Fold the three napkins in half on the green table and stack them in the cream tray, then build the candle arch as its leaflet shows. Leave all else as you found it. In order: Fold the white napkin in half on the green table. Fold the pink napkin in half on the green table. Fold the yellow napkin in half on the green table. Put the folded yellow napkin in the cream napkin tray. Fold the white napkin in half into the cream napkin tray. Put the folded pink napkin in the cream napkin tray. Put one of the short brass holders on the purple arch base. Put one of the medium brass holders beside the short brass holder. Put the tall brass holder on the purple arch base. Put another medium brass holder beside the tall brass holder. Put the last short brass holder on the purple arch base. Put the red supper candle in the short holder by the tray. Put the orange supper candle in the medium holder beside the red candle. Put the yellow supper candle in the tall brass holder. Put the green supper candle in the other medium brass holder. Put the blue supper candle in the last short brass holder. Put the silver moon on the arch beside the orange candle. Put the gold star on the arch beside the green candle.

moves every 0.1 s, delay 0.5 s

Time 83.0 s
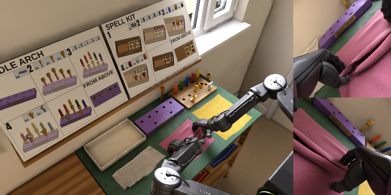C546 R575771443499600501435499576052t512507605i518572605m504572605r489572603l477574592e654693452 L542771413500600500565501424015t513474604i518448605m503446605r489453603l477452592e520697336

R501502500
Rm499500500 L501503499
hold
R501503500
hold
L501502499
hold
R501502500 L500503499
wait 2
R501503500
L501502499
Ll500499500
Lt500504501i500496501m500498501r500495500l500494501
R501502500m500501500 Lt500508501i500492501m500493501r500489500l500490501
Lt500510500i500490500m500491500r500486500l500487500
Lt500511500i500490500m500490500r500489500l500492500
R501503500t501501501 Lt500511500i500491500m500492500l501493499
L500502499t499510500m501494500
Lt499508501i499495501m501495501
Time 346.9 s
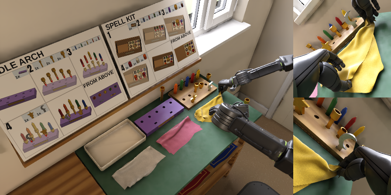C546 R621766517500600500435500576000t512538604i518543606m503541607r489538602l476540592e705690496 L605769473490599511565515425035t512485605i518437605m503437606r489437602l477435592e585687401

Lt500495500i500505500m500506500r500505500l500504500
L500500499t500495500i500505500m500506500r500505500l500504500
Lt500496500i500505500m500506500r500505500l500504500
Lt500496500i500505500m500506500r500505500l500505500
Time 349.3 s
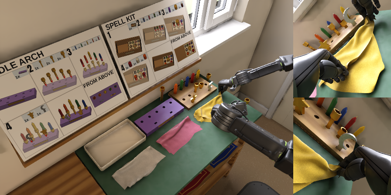C546 R621766517500600500435500576000t512538604i518543606m503541607r489538602l476540592e705690496 L605770473493599509565511425000t510447599i518462604m504467602r489462602l477460592e584687401

L499495499499500500500e502494501
L498490498
L497486498
L497484498
L496483498
L495482498
L495482497
L495482497
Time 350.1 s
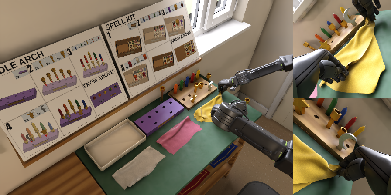C546 R621766517500600500435500576000t512538604i518543606m503541607r489538602l476540592e705690496 L604769473493599508565511425000t510446598i518462604m504468602r489462602l477460592e585686401

L496484497e499488494
L496486498t502517506i500497501m499491503r500496500l500496500
L498490499
L499494499i500497501m499491503
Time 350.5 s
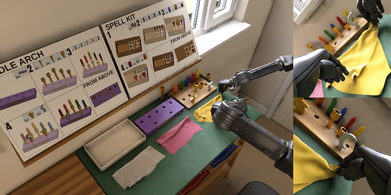C546 R621766517500600500435500576000t512538604i518543606m503541607r489538602l476540592e705690496 L603763473493599508565511425000t510446598i518462604m504468602r489462602l477460592e584682399

Lt501509504i500501499m499493503
Lt501509505m498492503
Lt500512506i501499499m498491503
Li501498499
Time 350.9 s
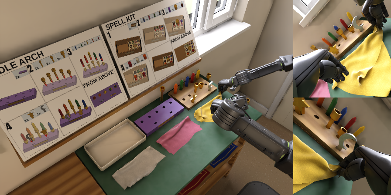C546 R621766517500600500435500576000t512538604i518543606m503541607r489538602l476540592e705690496 L601758472493599508565511425000t511449599i518460605m504467602r489460602l477458592e583678396

Lt500515505i501496499m498492503
Lt499513503
Lt499512504i501497501m499494503
Lt499509504i501499501m499495503
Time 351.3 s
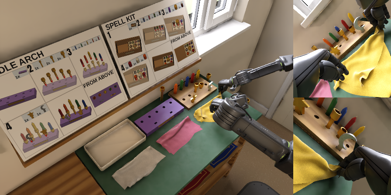C546 R621766517500600500435500576000t512538604i518543606m503541607r489538602l476540592e705690496 L601757472493599508565510425000t511450599i518461604m504466601r489458602l477456592e583677396

L501500499500503500500t498510504i502500500m499495502r500499500
L501501499499508500500t498514505i502498501m499492503r500497500l500497500
L501501499499512500500t497518505i502493502m499490503r500495500l500495500
L501501499498514499500t497520504i502488502m498487503r500493500l499492500
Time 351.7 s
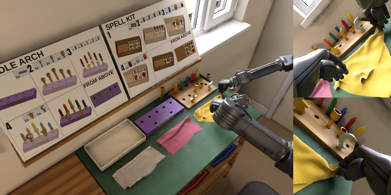C546 R621766517500600500435500576000t512538604i518543606m503541607r489538602l476540592e705690496 L601757472493599508565510425000t512451601i519460602m503463601r489458602l477456592e583677396

L501501499499516499500t496518504i501491502m499491503r500496500l500496500
L501501500498517499500t497518503i501490501m499490502r500495500l500495500
L502501500499518500500t499508501i500496501m501496501
L502501500498519500500t501507500i500495501m501494501r500495500l500495500e494504492
